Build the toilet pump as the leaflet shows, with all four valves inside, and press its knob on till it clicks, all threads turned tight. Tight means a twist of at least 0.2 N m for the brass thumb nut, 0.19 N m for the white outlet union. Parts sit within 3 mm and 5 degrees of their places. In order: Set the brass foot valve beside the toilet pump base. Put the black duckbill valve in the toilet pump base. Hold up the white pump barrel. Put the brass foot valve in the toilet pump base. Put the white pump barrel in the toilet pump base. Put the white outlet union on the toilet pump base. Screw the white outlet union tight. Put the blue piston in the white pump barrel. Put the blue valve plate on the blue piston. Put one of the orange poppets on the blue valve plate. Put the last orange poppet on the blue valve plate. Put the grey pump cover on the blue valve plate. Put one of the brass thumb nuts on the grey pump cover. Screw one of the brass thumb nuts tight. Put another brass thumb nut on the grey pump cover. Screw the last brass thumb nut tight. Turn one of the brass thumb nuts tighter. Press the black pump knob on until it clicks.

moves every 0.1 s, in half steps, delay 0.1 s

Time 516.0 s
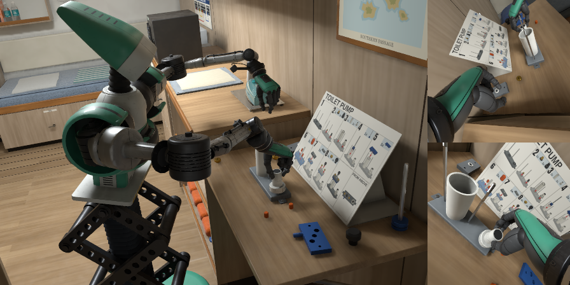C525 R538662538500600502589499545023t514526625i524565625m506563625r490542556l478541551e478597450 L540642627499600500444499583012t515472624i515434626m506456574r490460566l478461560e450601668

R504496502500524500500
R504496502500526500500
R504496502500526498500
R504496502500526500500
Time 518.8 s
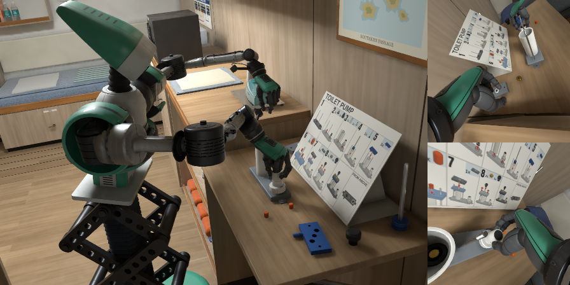C525 R537662538500600502590500456023t512526624i524564625m506563625r490543556l478542551e486599468 L541642627499600500444499583012t515472624i515434626m506456574r490460566l478461560e449601668

R504496500500512500500
R504496500500510498500
R500500500500500500500t516531489i497488496
hold
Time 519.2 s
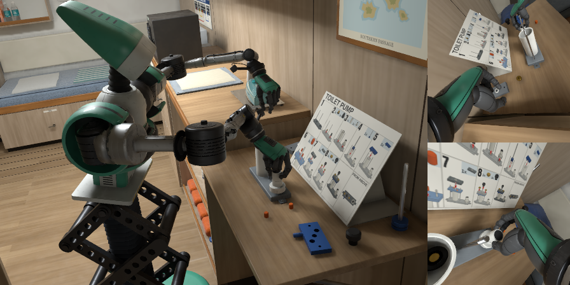C525 R537662538501600502588500452023t512526624i524563625m506563625r490543556l478542551e487599470 L540642627499600500444499583012t515472624i515434626m506456574r490460566l478461560e449601668

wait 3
Rt513527490i498488496m499489495
Rt506513497i499495498m500495498
Rt499500500i500501500m501500500
R500498500t500499500m500501500
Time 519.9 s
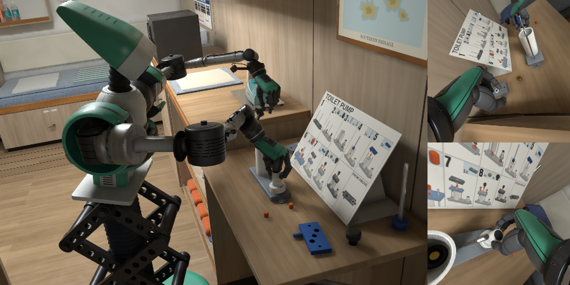C525 R537662538500600502589501454024t514525625i524564625m506564625r490543556l478542551e487599469 L541642627499600500444499583012t515472624i515434626m506456574r490460566l478461560e449601668

Rt500499500i500502500m500502500
R500496500500502500500t501499500i500502500m500502500
R500478500t501497500i500504500m500504500
R500460496500500500500t502492499i500509500m500510500r500498504l500499503
R495446478i500509500m500510500r500499504
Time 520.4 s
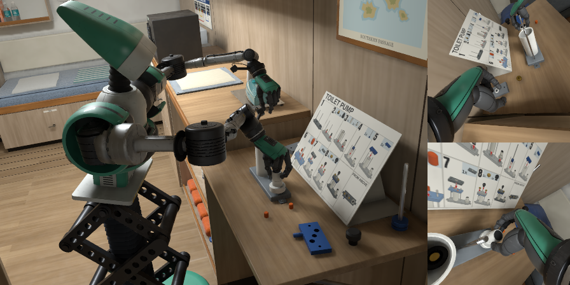C525 R537659538500600502588501453032t514522625i524568625m506568625r490543556l478542551e486598469 L541642627499600500444499583012t515472624i515434626m506456574r490460566l478461560e449601668

R490444456t501496500r500498507l501498506
R483450425500498500500r500500504l500499503e469470425
R480458401500496500500e456472408
R478462387500494500500r500500502l500500502e442480398
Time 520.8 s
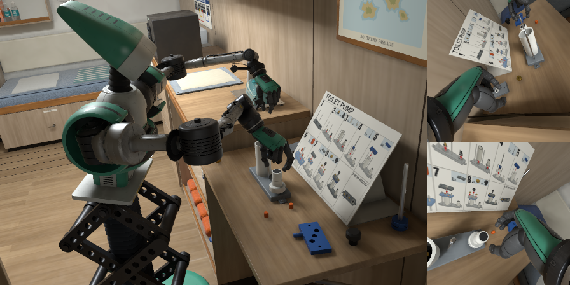C525 R535649528501600502589500454046t515516625i524576625m506577626r490541562l478539556e481592455 L541642627499600500444499583012t515472624i515434626m506456574r490460566l478461560e450601668

R476462387500492502500e432486399
R478458389498490502500r500500502
R478456391498490502500r500500502l500500502
R480454393498490500500
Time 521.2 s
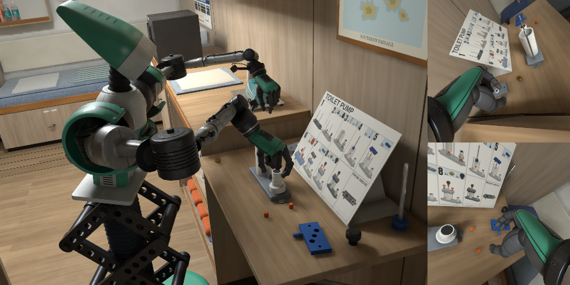C525 R531641505501600501591500459045t515516625i524576625m506577626r490541564l478539558e466590436 L541642627499600500444499583012t515472624i515434626m506456574r490460566l478461560e449601668

R480452393500488500500r500499501l501500501
R478450393500488500500r500499501l501500501
R478452393500488500500e402500446
R480458401498490500500
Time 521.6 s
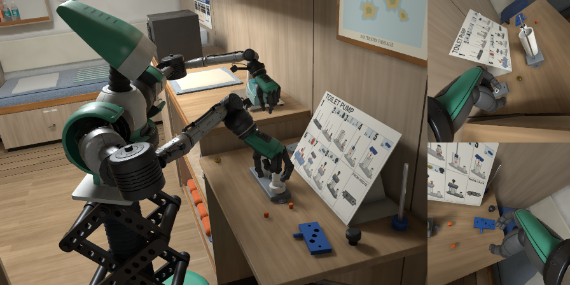C525 R527632483501600501594499466045t515516625i524576625m506577626r490540566l479539560e446591423 L541642627499600500444499583012t515472624i515434626m506456574r490460566l478461560e449601668

R481464411498490502500
R487474435
R492482458500496500500
R497490478
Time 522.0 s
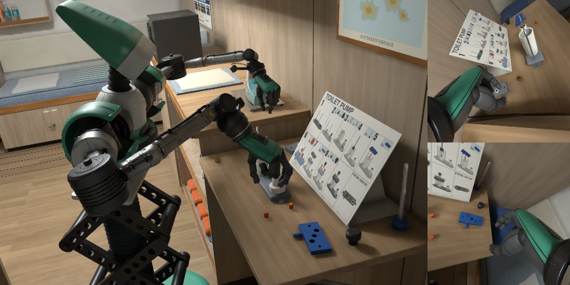C525 R523626468501600500596499472045t515516625i524576625m506577626r490540566l479539560e436592419 L540642627499600500444499583012t515472624i515434626m506456574r490460566l478461560e449601668

R498494490
hold
hold
hold
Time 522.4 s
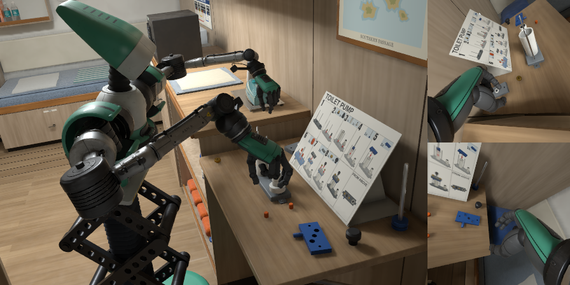C525 R523624465501600500596499473045t515516625i524576625m506577626r490540566l479539560e434593418 L541642627499600500444499583012t515472624i515434626m506456574r490460566l478461560e449601668

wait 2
B502497504
B506490517
R500500498 B514479535
B521469552
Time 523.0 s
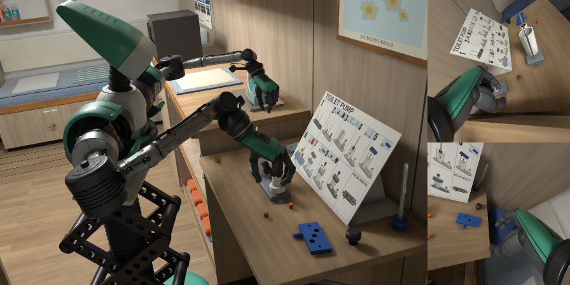C525 R528623468502600500597498477045t515516625i524576625m506577626r490540566l479539560e441593415 L538642630500600500441500581012t515472624i515434626m506456574r490460566l478461560e446601666

B526461563
B528459569
B528460568
B524465560
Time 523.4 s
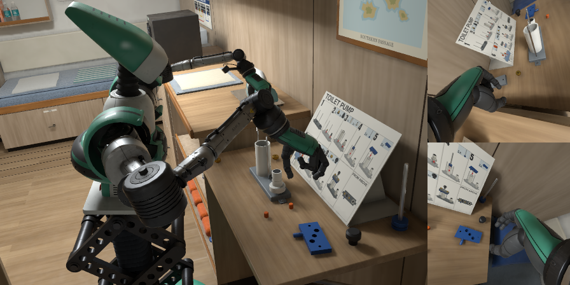C525 R548624471501600501600499493045t515516625i524576625m506577626r490540566l479539560e465593408 L532642633499600501429499570012t515472624i515434626m506456574r490460566l478461560e436601658

B518472547
B511483529
hold
hold
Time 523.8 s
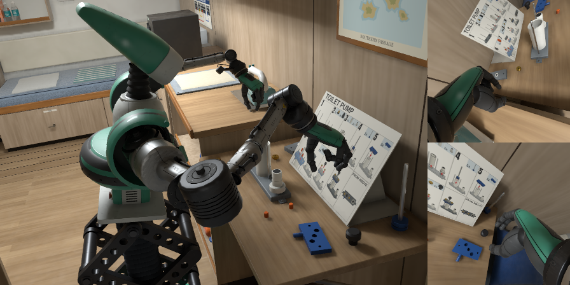C525 R561625478501600501600499504045t515516625i524576625m506577626r490540566l479539560e490593405 L527642637499600500421499562012t515472624i515434626m506456574r490460566l478461560e427601648

hold
hold
hold
R519502501t500503500i500498500m500497500
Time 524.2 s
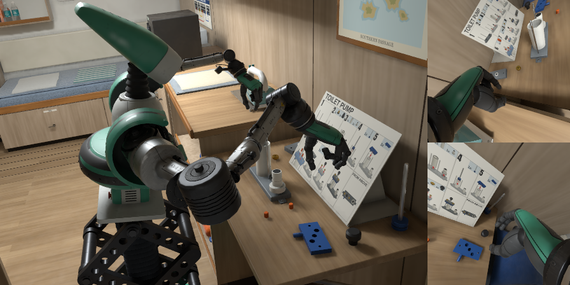C525 R561624479501600501600499504045t515516625i524576625m506577626r490540566l479539560e491593405 L526642637499600500421499562012t515472624i515434626m506456574r490460566l478461560e427601648

R538502506t500506500i500495500m500494500
R562498510
R579494512t500505500i500495500m500495500
R593490513t500504499i500499500m500498499
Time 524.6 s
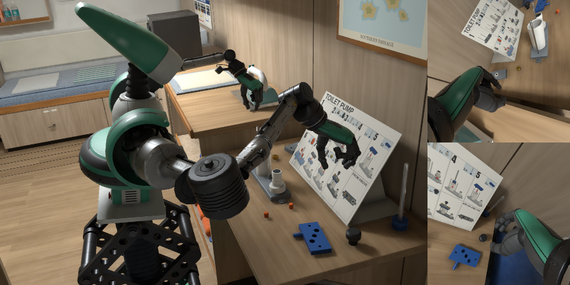C525 R569624480501600501600499504035t515521625i524572625m506571626r490540566l479539560e494592408 L527642637499600500421499562012t515472624i515434626m506456574r490460566l478461560e427601648

R602490512t501512497i499495499m500494498r500500498l500500498e552486549
R607490510t500503499i500499500m500498499r500500499l500500499e552484556
R607492510t500508498i499496499m500496499r500500498l500500498e553490563
R607498512t499495501i500501500m500503501r500500501l500500501e550496566
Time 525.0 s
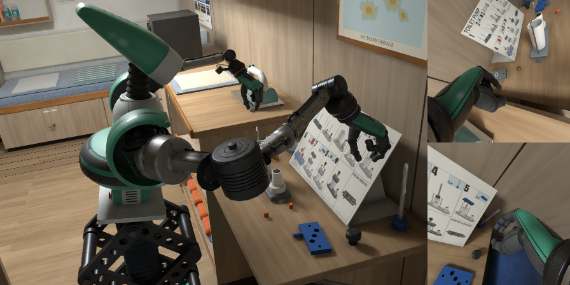C525 R590622482500600501600500504024t516529623i524569625m506567624r490540565l479539559e505589418 L527642637499600500421499562012t515472624i515434626m506456574r490460566l478461560e427601648

R603506511e547500569
R593514509i501502501m500503501e539500566
R576520509t500497501
R552522509
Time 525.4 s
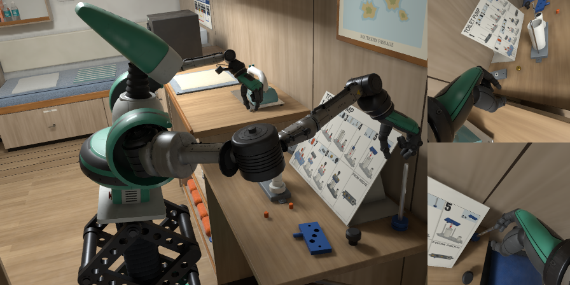C525 R609624484500600501600500504029t515525624i524569625m506569625r490540566l479539559e515589432 L527642637499600500421499562012t515472624i515434626m506456574r490460566l478461560e427601648

R530518507501498498500
R514512503
R506504502
hold
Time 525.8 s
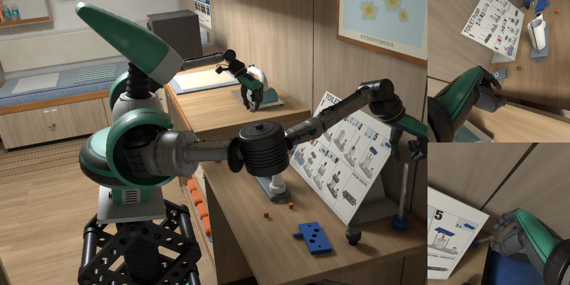C525 R615627485500600501600500505031t515524624i524570625m506569625r490540566l479539560e518590439 L527642637499600500421499562012t515472624i515434626m506456574r490460566l478461560e427601648

hold
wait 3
R501512498498500499500t500505500i500495500m500496500
R501526496
R501532498t500505500i500495500m500495500
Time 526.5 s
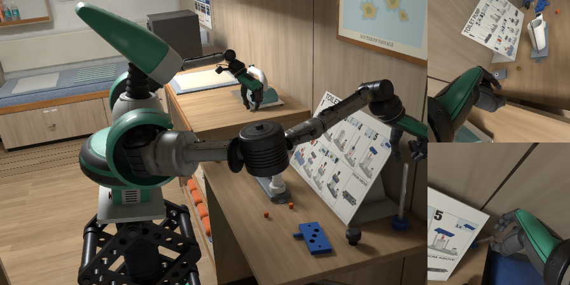C525 R615628485501600501600499505029t515525624i524569625m506569625r490540566l479539560e518591439 L527642637499600500421499562012t515472624i515434626m506456574r490460566l478461560e427601648

R501526498t500505500i500495500m500495500
R500514500t500504500i500495500m500495500
Rt500504500i499494500m500495500
Rt500504500i499494500m500495500
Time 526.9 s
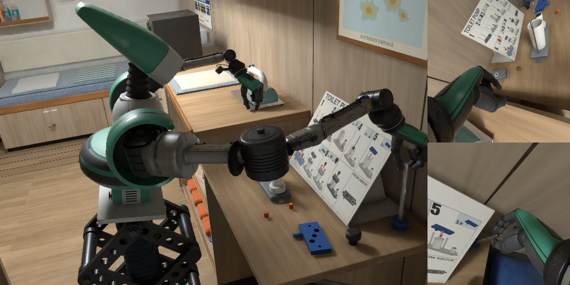C525 R616633485501600500600499505015t515532624i524561626m506562625r490540566l479539560e519593438 L527642637499600500421499562012t515472624i515434626m506456574r490460566l478461560e427601648

Rt500504500i500494500m500495500
Rt500505500i500494500m500495500
R500500500t500500499i500494500m500495500
Rt500499500i500499499m500495500
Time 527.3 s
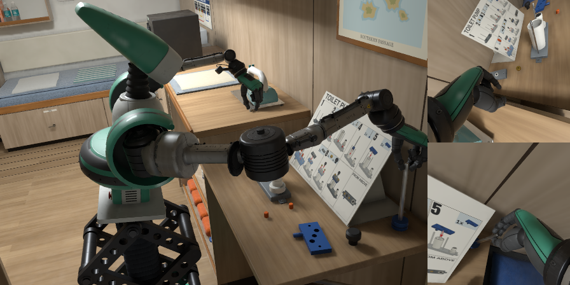C525 R616633485501600500600499505006t515535625i524556626m506556625r490540566l479539560e519593438 L527642637499600500421499562012t515472624i515434626m506456574r490460566l478461560e427601648

Rt501506498i499496498m500499499
Rt501515496i499495498m500498498r500500498l500500498
Rt502519494i498493498m499496497r500500497
Rt501514496i498493498l501500497
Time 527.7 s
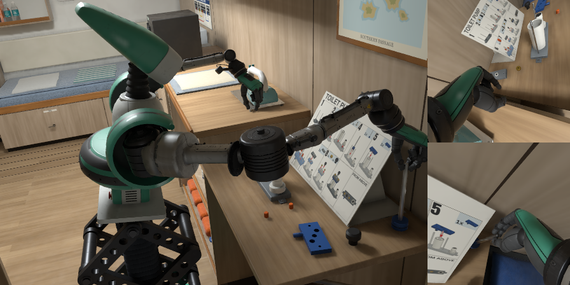C525 R616633485501600500600499505003t515536624i524554626m507555625r490540565l479539559e519593438 L527642637499600500421499562012t515472624i515434626m506456574r490460566l478461560e427601648

Rt502512496i498493497r500500497
Rr500500497l501501498
R500498500l501500498
Rm500494497r500500497l500500498
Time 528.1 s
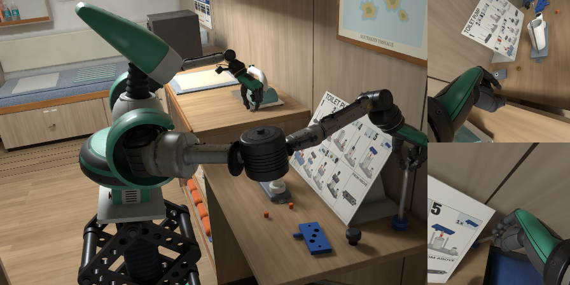C525 R616633485501600500600499505002t514537624i524553626m506555625r490540561l479540556e519593438 L527642637499600500421499562012t515472624i515434626m506456574r490460566l478461560e427601648

hold
Rt502512496i498493497r500500497l500500498
Rt502513496l500501498
Rr499501498l500501498
R497494501t502514495m500493496
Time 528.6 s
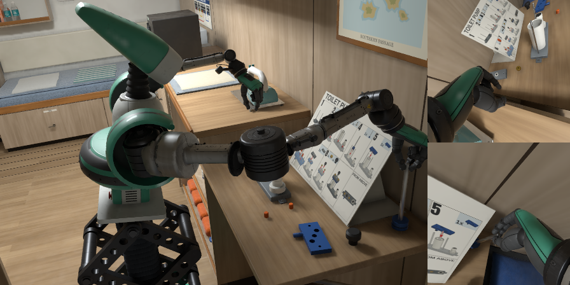C525 R616633485501600500600499505002t515537624i524553625m506555625r491540558l479540553e519593438 L527642637499600500421499562012t515472624i515434626m506456574r490460566l478461560e427601648

R497488501i498492497l500501499
R493480497r500501499l500501499
R487474495501498498500
R479466494501496498500r500502499
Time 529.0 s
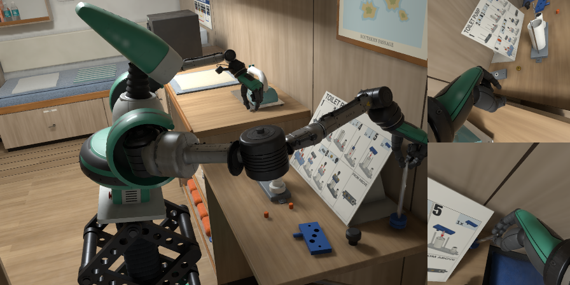C525 R614630485501600500600499505002t515537624i525553625m506555625r490541557l478542551e518592437 L527642637499600500421499562012t515472624i515434626m506456574r490460566l478461560e427601648

R470458495500492500500t502515495i497491497m499492496
R457452495499490502500m499491496
R444448496500488500500t502516494e473476458
R432444500500486500500e468476454
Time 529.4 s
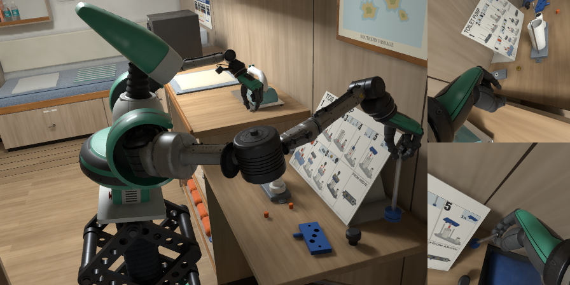C525 R607622484502600500599498512002t515537624i524553626m506555625r490543556l478542551e514589430 L527642637499600500421499562012t515472624i515434626m506456574r490460566l478461560e427601648

R423440506499484502500
R416440513499482502500
R412442523501480503500
R410446535501478503500
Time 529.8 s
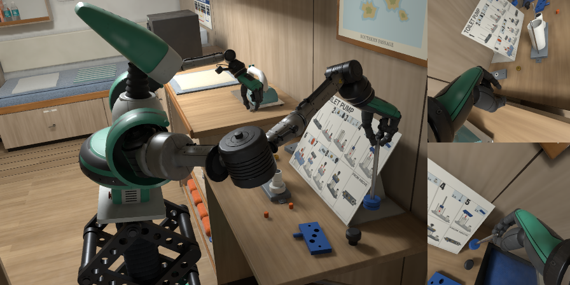C525 R593612486502600500598498521002t515538624i524553626m506555625r490543556l478542551e509587424 L527642637499600500421499562012t515472624i515434626m506456574r490460566l478461560e427601648

R410448547499478502500
R413450561499478502500
R418454572499478502500e502476511
R423458580501480503500e508472520
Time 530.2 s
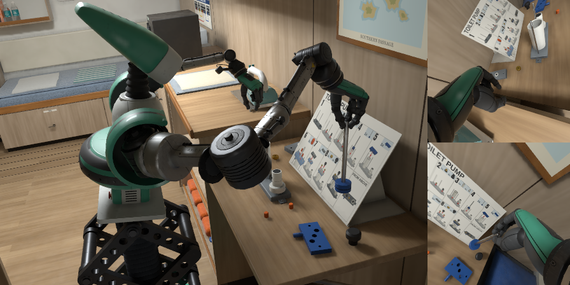C525 R575602495502600500593498536002t515538624i524553626m506555625r490543556l478542551e506584420 L527642637499600500421499562012t515472624i515434626m506456574r490460566l478461560e427601648

R427460588501480503500e514470531
R431462594499480502500e521470542
R434462597500482500500e524472550
R436464598500482500500e522468555
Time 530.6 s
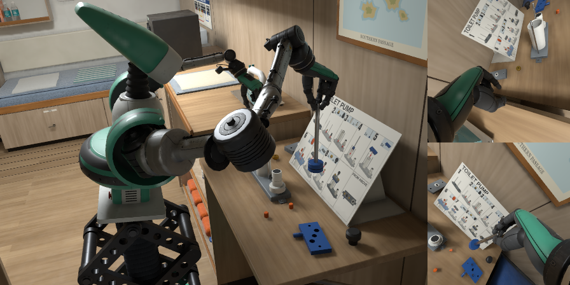C525 R560594513501600500588499548002t515538624i524553626m506555625r490543556l478542551e508579426 L527642637499600500421499562012t515472624i515434626m506456574r490460566l478461560e427601648

R436466598502484501500e519464558
R436468598500484500500
R433470599502486501500
R434476597500486500500
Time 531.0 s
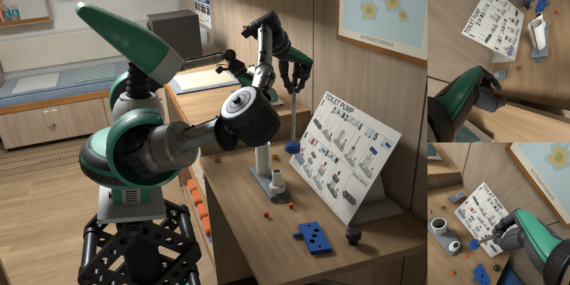C525 R548588533502600500582499558002t515538624i524553626m506555625r490543556l478542551e512572437 L527642637499600500421499562012t515472624i515434626m506456574r490460566l478461560e427601648

R437484594500488500500
R443492590500490500500e506474570
R447502585502490501500e502478565
R457508576502492501500t501515495i497490496
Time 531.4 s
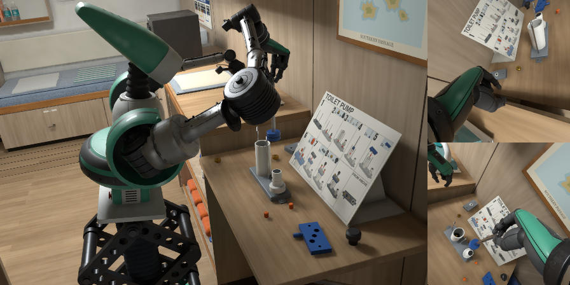C525 R535586551501600500577499564002t515538624i524553626m506555625r490543556l478542551e515566452 L527642637499600500421499562012t515472624i515434626m506456574r490460566l478461560e427601648

R465518566502494501500
R475524557
R483530545500496500500
R492530533
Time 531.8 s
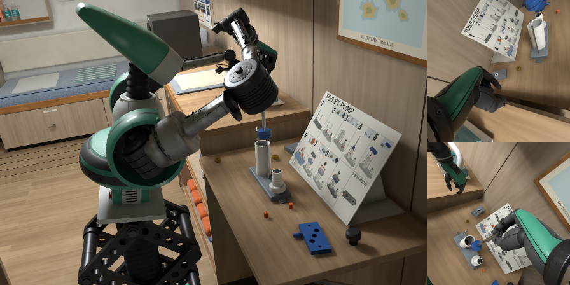C525 R529590564501600500574499567002t515537624i523553626m506555625r490543556l478542551e515565464 L527642637499600500421499562012t515472624i515434626m506456574r490460566l478461560e427601648

R498526523
R501524515
R504526508500500500500
R506524502
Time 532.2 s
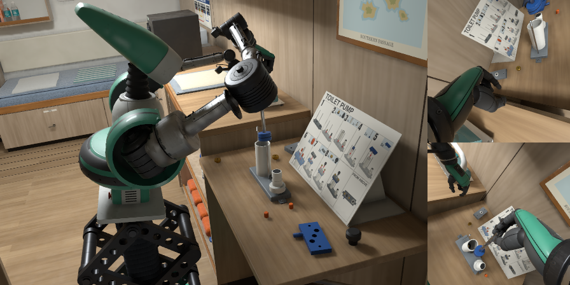C525 R528593570501600501573499568002t515537624i523554626m505555625r490543556l478542551e516566468 L526642637499600500421499562012t515472624i515434626m506456574r490460566l478461560e427601648

R508522496
hold
hold
R502516494
